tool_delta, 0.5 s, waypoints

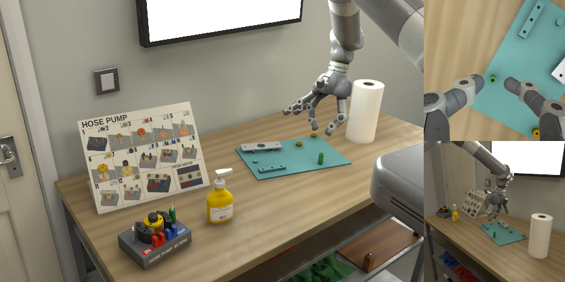R 345 554 1164, -21 96 -19, -68 0 73, 27, tips 0 -26 176, 30 125 157, 0 24 178, -30 125 157. Base. Camera 1535, -1 46 89, 100 1 0

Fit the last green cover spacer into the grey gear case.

R464498562499499501500t500500500i500499500m500500500r500500500 B500500500
